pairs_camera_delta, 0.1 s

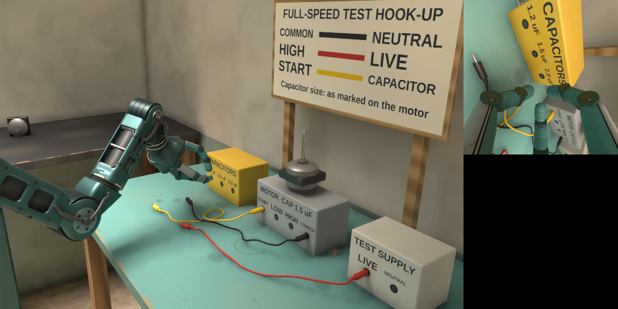R -73 51 1108, 73 47 49, 68 -45 -58, 22, tips 0 -20 153, 16 9 152, -16 9 152. Base. Camera 1341, 0 -95 -32

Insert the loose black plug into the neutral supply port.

position x=-6 y=+6 z=+20 rotation rx=+7.5 ry=-5.1 rz=+15.2 grip=-1 thumb thumb_x=+0 thumb_y=+0 thumb_z=-1 index index_x=+0 index_y=+0 index_z=+0 middle middle_x=+0 middle_y=+0 middle_z=+0 | base forward=+0 left=+0 turn_left=+0.0
